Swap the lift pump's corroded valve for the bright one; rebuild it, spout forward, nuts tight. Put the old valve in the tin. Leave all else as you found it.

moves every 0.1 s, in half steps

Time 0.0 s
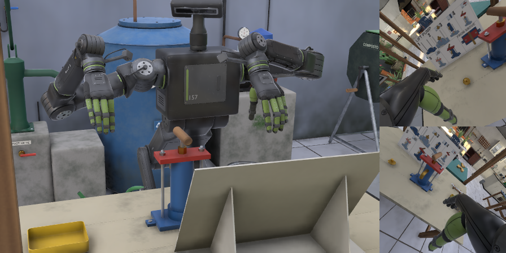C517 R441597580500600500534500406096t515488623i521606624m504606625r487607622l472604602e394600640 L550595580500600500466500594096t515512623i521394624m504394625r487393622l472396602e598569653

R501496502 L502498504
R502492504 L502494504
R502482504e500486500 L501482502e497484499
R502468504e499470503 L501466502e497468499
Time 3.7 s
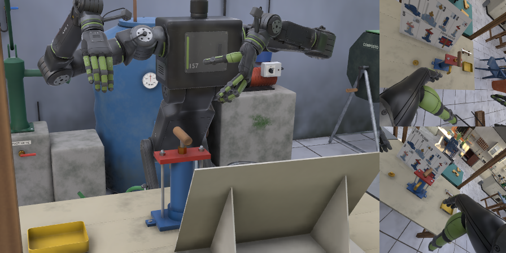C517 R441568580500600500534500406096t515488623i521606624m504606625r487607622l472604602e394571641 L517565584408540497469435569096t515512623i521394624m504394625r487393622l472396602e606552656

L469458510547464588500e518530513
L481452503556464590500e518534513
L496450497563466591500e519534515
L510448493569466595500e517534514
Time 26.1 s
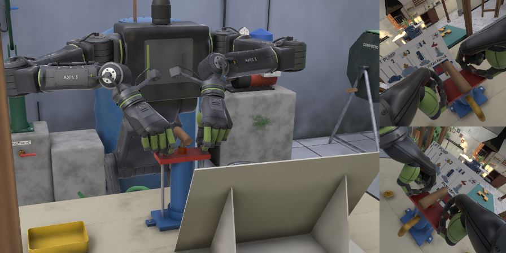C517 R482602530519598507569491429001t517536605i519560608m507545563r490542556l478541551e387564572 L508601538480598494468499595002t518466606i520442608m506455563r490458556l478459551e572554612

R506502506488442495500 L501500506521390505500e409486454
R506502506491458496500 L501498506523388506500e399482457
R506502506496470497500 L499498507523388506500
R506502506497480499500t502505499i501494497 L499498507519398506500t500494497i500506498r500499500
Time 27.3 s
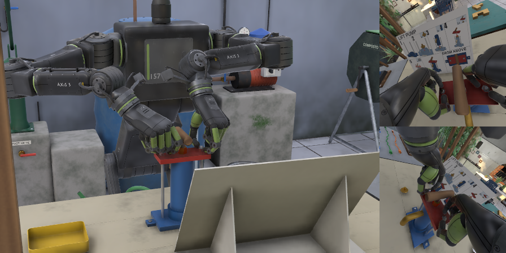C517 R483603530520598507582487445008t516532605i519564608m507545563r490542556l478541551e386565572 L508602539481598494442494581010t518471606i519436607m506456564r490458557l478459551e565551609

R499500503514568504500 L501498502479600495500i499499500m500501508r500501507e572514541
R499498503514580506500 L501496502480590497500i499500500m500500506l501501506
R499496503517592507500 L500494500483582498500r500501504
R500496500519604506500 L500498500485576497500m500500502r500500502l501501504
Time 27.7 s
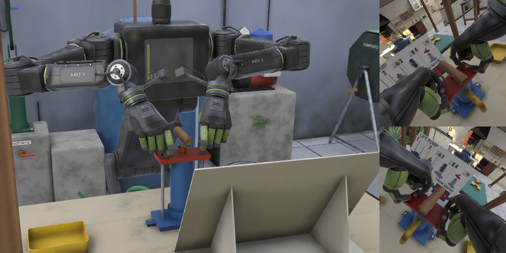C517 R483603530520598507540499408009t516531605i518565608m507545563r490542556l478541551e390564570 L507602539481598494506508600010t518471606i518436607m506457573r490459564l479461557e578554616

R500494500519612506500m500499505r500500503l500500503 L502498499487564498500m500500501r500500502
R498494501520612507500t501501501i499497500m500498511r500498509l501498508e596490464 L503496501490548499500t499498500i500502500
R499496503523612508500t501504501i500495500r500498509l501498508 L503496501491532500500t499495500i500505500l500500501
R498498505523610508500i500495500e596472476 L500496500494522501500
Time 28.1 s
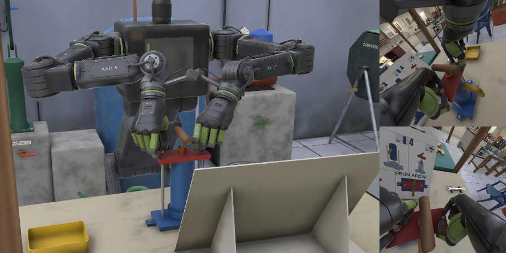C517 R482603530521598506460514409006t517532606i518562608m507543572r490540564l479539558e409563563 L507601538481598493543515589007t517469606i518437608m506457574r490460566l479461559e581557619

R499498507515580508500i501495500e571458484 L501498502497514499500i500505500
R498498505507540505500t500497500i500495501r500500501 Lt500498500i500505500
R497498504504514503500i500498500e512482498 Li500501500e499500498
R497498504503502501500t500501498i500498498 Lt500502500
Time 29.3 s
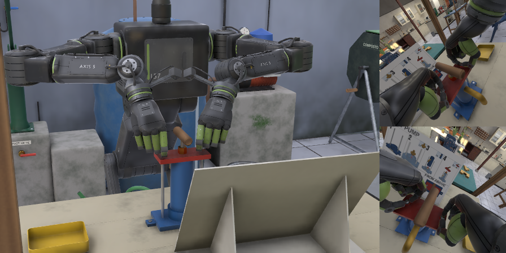C517 R483603530519598507533500406001t517534605i518558608m507544567r490540560l479540555e391557569 L507601538481598494514509599001t518465605i519441608m507457568r490460561l480461555e579555617

R504504507484412495500i502490494m500500497r500501497l500501498 L501500506517408507500m500500497l500500498
R505504509486418494500 L501500506519398506500i501509496m500500497r500499497l500499498
R505504509488430495500 L501500506522392506500
R505502509491446496500i502490495m500501498r500501498l500501498 L501500506522390506500e407484455
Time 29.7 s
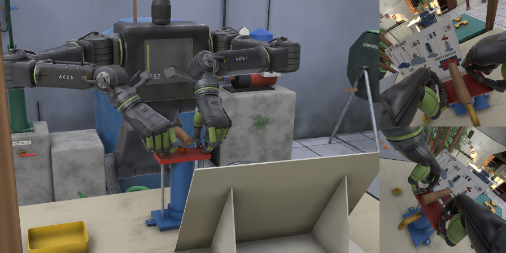C517 R483602529519598506576489436001t517535605i518559608m507544565r490541558l478541553e386559572 L508601538480598493453497588001t518466606i519442607m507457565r491459558l479460552e566554609

R505502509494462497500 L499500507523390506500t500492496m500499499r499499499l500499499
R505502509496472497500 L499498507523388506500e395496466
R505502509497482499500t502506498i502490494r500502499 L498498508519408506500e410492476
L499498507511446503500t500491495i501507497m500499499r500499499l500499499
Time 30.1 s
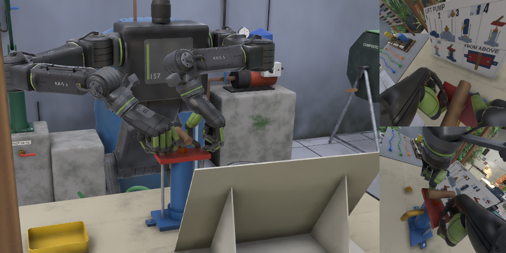C517 R483602529520598506590484459002t517535605i518559608m507545563r490542556l478541551e387561572 L508601538480598493405483526002t518466607i518443607m507456563r490458557l479459551e547552602

L498498505505480502500
hold
R502502508
hold
hold
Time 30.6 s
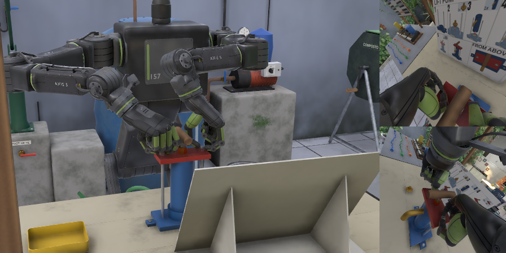C517 R483602529520598506590484460002t517534605i518558608m507545563r490543556l478541551e387561572 L508601539481598493402481511002t518466607i518442607m506455563r490458556l478458551e544551602

Rt501503499i501494497 Lt500495497i501504498
R503502505t500501500i500499500 L500500504498506501500t500499500i500501500
Rt500498500i500502500 L500500504493532499500t500502500i500498500
Rt500495502i499504500 L502500504487560498500t500505501i499496500
R502502504503512501500t500494501i499505500 L503500501484586495500t500506500i499495500e573490522
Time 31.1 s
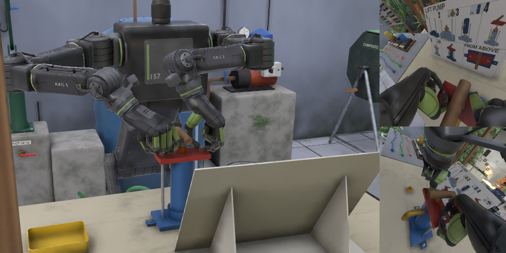C517 R483602530520598506590484461004t516533605i518560608m507545563r490543556l478541551e387561571 L508602539480598493407483533005t518468607i518441607m507455563r490458556l478458551e550551603

R501500502505524502500t500496501 L503498501480602493500t500503500i499496500m500500501r500500501
R499502503508538502500t500496501i500502500 L501496502478608494500i500497500m500501505r500502503l500501501
R499502503511552503500t500497500 L501498502479608495500i500498500m500501506r500502506l500502505
R500500504512564505500t500496501 L501498502479596495500t499500500m500500506r500501504l500501504e571516539
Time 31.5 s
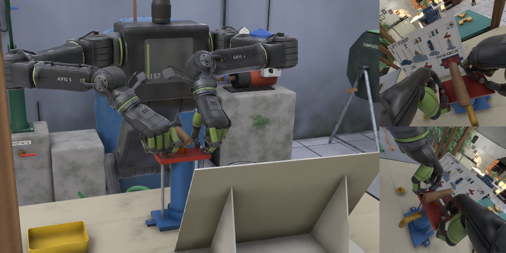C517 R483603530520598506580487442009t516531605i518564608m507545563r490543556l478541551e386559572 L507602539481598494448495586010t518471607i518436607m507456565r490459558l478459551e569552611

R499498503514572504500t501497501 L501498502482584496500m500500506r500500503l501501506
R501498502514582504500t501497501 L501496502483576498500m500501505r500500502
R501498502516594505500 L500496500486572499500m500501504l501501504e534512525
R499496503519604506500 L500496500487566498500r500500502l500500502
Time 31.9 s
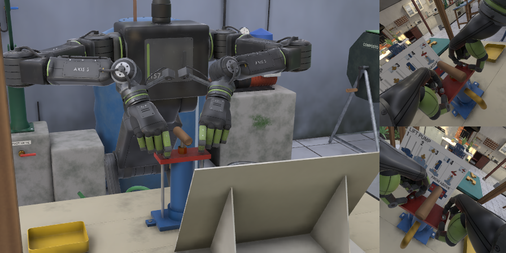C517 R483603530520598507529501404012t517527606i518564608m507545563r490543556l478541551e392557569 L507602539481598494514509599010t517471607i518435607m507457573r490460563l479461558e579554617

R498496501520608507500t500502500 L503498501487554498500r500500502
R499496503520610507500t501504501i501495500m499499511r500497511l501498509 L503498501491540500500t500495500i500504501r500500503l500500501
R500496504520612507500i500495500e601490473 L503498501493528499500e503512501
R498498505520600507500t500504501i500495500r500498509e590484481 L501498502496518500500i500505500
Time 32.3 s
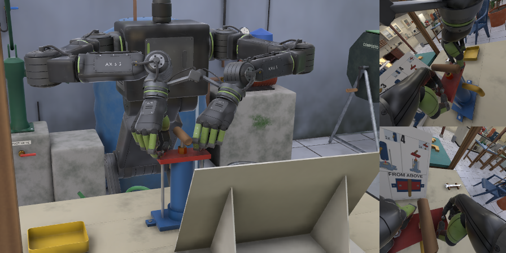C517 R483603530521598506461514409008t517529606i518561608m506543568r490541561l479540555e410555562 L508602538480598493543515589007t517469607i518437608m507457574r490460565l479461559e581557619

R498498505513560507500t500504500i500495500 L499496503497508499500t500498500i501506500
R498496505506526503500i500501501 Lt500499500i500501500
R497498504t500503500i500501500m500500501 Lt500499500
R499498503498492501500t500500499i500498499 Lt500502500i500502499
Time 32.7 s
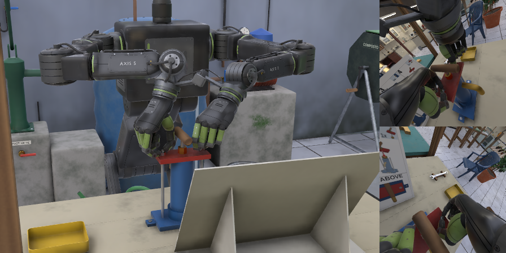C517 R482603531520598507429519432003t518533607i518558608m506543573r490540566l479539560e417554561 L508601538480598493548516586002t517466607i518441609m507457574r490460566l479461560e581557619

R501500502493464499500t500502498i500495498m500500498r500500498l500500498 Lt500499498i501506497m500500499r500500499l500500499
R500500500486434496500i501495498m500500497r500500497e448496510 L501500502501498502500m500500497r500500497l500500498
R500500500483410493500t500503499i501494498m500500497l500500497 L501500502503488501500t500497498i501507497l500500497
R503498501481396494500t500504499m500500497r500500497 L503500505505474502500t501496498m500500497r500500497
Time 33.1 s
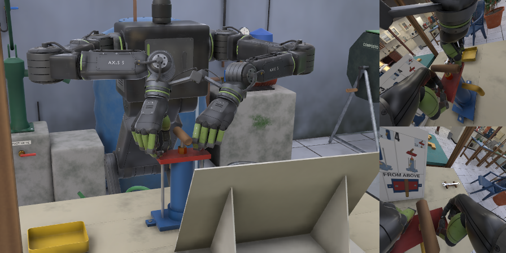C517 R482603530520598506464513408002t518533606i518558608m506543571r490540564l479539558e407554563 L507601538480598493545516588002t517466605i518441608m507457571r490460564l479461558e581557619

R504500503479388495500t500504498i501493497m500500497r500500497l500500498 L501500506510458501500i501507497m500500497r500500497l501499497
R504502503478390494500t500505498m500500497r500500497l501501498e421512534 L503500505513444502500t501495498i502508496m500500497r500500497
R505502504481400494500i502492496m500500497r500500497l501501498 L503500505514428504500m500500497r500500497l501499498e476502481
R503502505483406493500 L503500505516414505500t501494498i502509496m500500497l500500498
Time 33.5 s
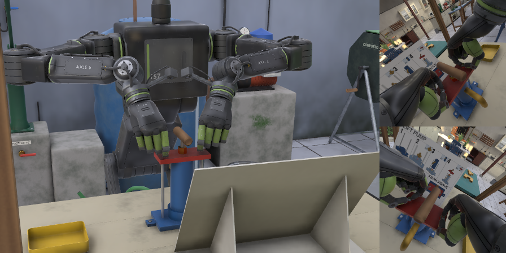C517 R483603530519598507541498409001t517534606i518558609m506543568r490540560l479540555e390556569 L508601538481598493507508599001t518465605i519441608m507457568r490460560l479460555e578554617

R503502505486414494500t501506498i502490495m500500497r500501498l500500498 L501500506520402507500i501510495m500500497r500499498l500500498
R503502505486422494500 L501500506522394506500t500493497m500500497r500499498l500500498
R504502507488438495500 L501500506522390506500m500499498l500499498
R503502505491454496500i502490494m500501498r499501498l500501498 L501500506523388506500m500499498r499499498e401480456
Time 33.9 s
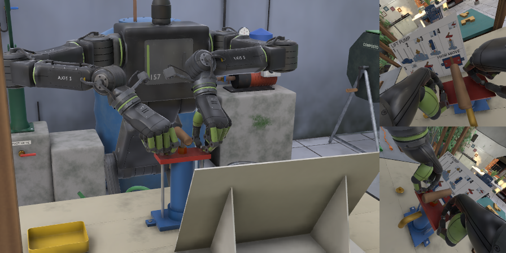C517 R483602529520598507580488441001t517534605i519558609m506543565r491541559l479540553e386559572 L508601538480598493446494584001t518466606i518442608m507456565r491459558l479460553e564554608

R503502505494468497500 L501500506523388506500
R503502505496478497500t502505498i501492495 L500500504521394505500t500493497i501507497
R502502508497488499500t500502499i499496498m500500501r500500501l500499501 L498500505514426504500t500497499i500502499r501500500
Rt500499500i499501500m500499501l500499501 L500500504505468502500t501501500i500499500m500500501r501501501
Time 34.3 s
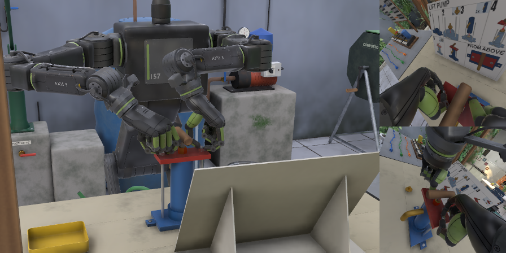C517 R483602529520598506590484460002t517534606i520558609m506544564r490542557l478541552e387560571 L508601539480598493403482516002t518467607i518443608m507456563r490458557l478459552e546552602

R503502505501498502500t500496501i499503500 L500500504497516499500t501503500i500497500
R503502505503500501500t500494502i499505500 L502500504489554497500t500505500i499494500e544488510
R502500504503510501500t501493501i499507499m500500504r500500502l500500502 L504498503484584495500i499493500m500501504r500501502l500501502
R500500504504522503500t501493501i499505499m500500506r500500504 L503498501478602494500t499502500i499495500m500501507r499501506l500502505
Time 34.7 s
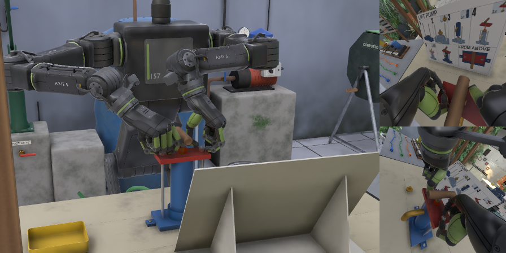C517 R483602530520598507590484460006t516532605i519562609m506543564r490542558l478540553e387560571 L508602539480598493409484539008t518470607i518439608m507456564r491459558l479459552e554551604

R500502504506538503500t501494501i499502499m500500506l501499505 L501500502478608494500m500501507
R499500503511552503500t501495502m500500506r500500504 L499498503478608494500m500500506e586510542
R500500504513564502500r500500502l501499504e505500497 L499496503479600495500r500500502l500500502e549504524
R501500502513574502500t501497501r500500502e516512491 L501496502482586496500r500500502e535500519
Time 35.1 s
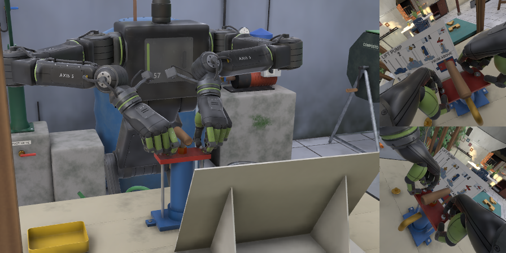C517 R483602530520598507570491429014t517525606i518565608m506543573r490541563l479539558e386558572 L507602538481598494471501596010t517471607i517435608m507457573r490460564l478461557e572552612

R501500502515584503500t501499501r500500502 L501498502483580498500l501500502e546522530
R501498502517594507500t501499501 L503496501484574500500m500500501r500500502
R501496502517604507500m500500501r500499501 L503500501486568499500l501500502
R501496502519610506500t501501501r500499501 L503496501488554499500l500500501
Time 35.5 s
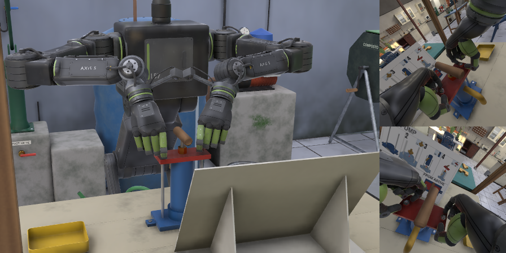C517 R482603530520598507511505401015t518525607i518565608m506543574r490541565l479539559e396558567 L507602538481598494526511596010t518471607i517435608m507457574r490460566l479461559e580556618

R499496503520612507500t500505500i500495500e597490466 L501498502493538499500t500495500i501505500
R498496505521612509500 L500498500493528499500
R499496507518600508500t499505499e590472481 L500496500495520498500i501505500e500510500
R498498505512562505500t500504499i501495500e554466491 L501498502i500505500
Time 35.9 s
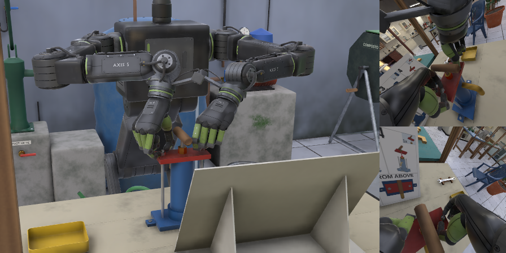C517 R482603530520598506444517419008t518529607i518561607m506543574r490540566l479539559e415555561 L508602538480598493546515587004t518467607i518439608m507457574r490460566l479461559e581558619

R497498504506526503500 Lt500499500i500505500
Rt500503500i500496501 Lt500499500i499500500
Rt500503500i500496500 Lt500497500i500499499
R502498504500500500500t500500499i500499499 Lt501499499i501504498
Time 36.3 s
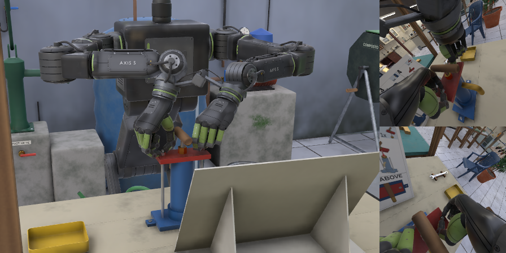C517 R482603531520598507429519432003t518532607i518557608m506543574r490540566l479539559e417553561 L508601538481598493548515586002t517465607i518440608m507457574r490460566l479461559e581558619

R502498504t500504497i501496497m500500498r500500498l500500498 Lt501496497i502508497m500500497r500500498l500499498
Rt501507496i502493495m500500497r500500497 Lt501494496i502511495r500500497l501500497
Rm500500497l501500497 Lm500500497l501499497
Rt500505498m500500497r500500497e504494500 Lt501492496m500500497r500500497l501499498
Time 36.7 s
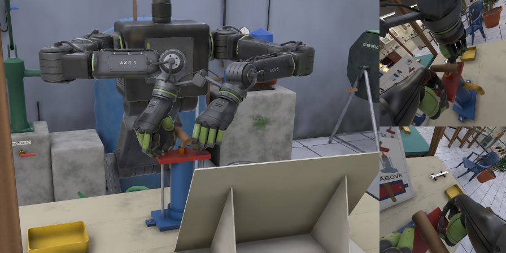C517 R482603531520598507429519432002t518534606i519558608m506543571r490540563l479539557e417553561 L507601538481598493548516586001t518465606i518441608m507457571r490460563l479460557e581558619

Rt500505497i501492495m500500497r500500497l501501497e503486501 Lm500500497r500500497l501500498
R501498502495478498500m500500497e484478504 Lm500500497l500500498
R502500499489448497500m500500497r500500497l500500498 Lm500500497r500500497l500500498
R502500499485420497500m500500497l500500498 L500498504501492502500
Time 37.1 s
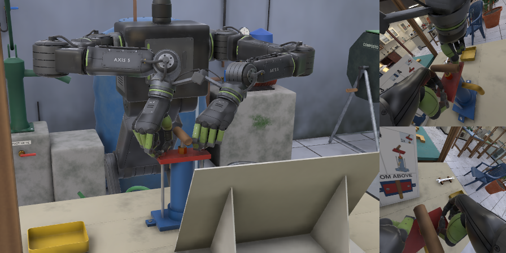C517 R482603531520598506448516416002t518534606i519558608m506543568r490540560l479540554e413549562 L507601538480598493548516587001t518465606i518441608m507457567r490460560l479460554e581558619

R503500501482402496500m500500497r500501497l500500498 L500498504504480503500m500500497r500499497l500499498e499486498
R503500501481392494500 L500500504508466502500
R505502502478388494500i501491495m500501497l500501499 L501500506510454501500m500500497r500499498l500499498
R504502503478394494500t500504498r500501498l500501499 L501500506513438502500e480496484
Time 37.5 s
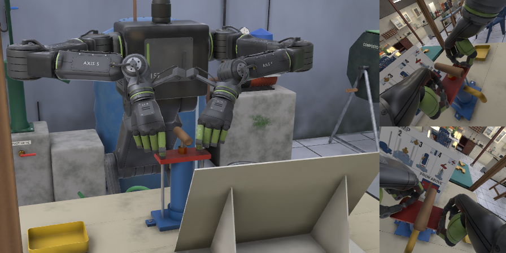C517 R482603530519598507524502403002t518534605i518558608m506544564r490541558l479540552e395553567 L508601538481598493522511597001t518465606i518441608m507456564r490459558l478459552e580555618

R505502504481404494500 L501500506516422505500
R505504504484414495500 L503500505517412507500m500499499r500499499l500499499
R504504507486422496500m500501499r499501499l500501499 L503500505519404506500
R504504507488432495500 L501498506521396505500e424482457
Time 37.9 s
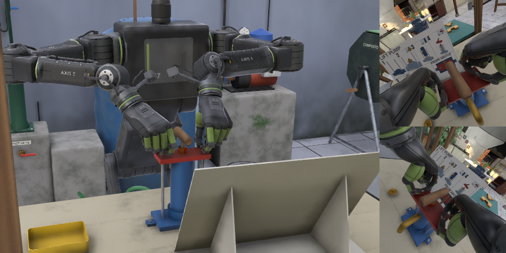C517 R483602529519598506571491430002t518534605i518558608m506544563r490542556l478541551e386556572 L508601538480598494466499594002t519466606i518442608m507456563r490459557l478458551e571554612

R504504507491446496500 L501498506521390505500m500499500r499499499
R504502507492458498500 L500498504522388506500
R504502507495470498500 L500498504522388506500e396504463
R504502507496480497500t500502499i501494496 L500498504521400505500t500494497i501506498r500499500e402490473
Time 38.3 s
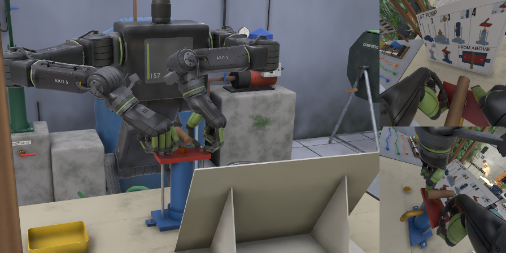C517 R483602529520598506589484458002t517534605i518558608m506545562r490542556l478542551e387558572 L508602539480598493406483530003t518466607i518443607m507455563r490458556l478458551e552553604

R504502507499490498500t500501500i500498499 L500498504513438502500t500498499i500501499r501500500
Rt500498500i500502500 L500498504503484501500t501501500i500498500
R504502507501498502500t500496500i499504500 L502498504495528498500t501504502i500496500r500501500
R503502505501502502500t500495501i499504500 L502498504486564496500t500506501i499495500
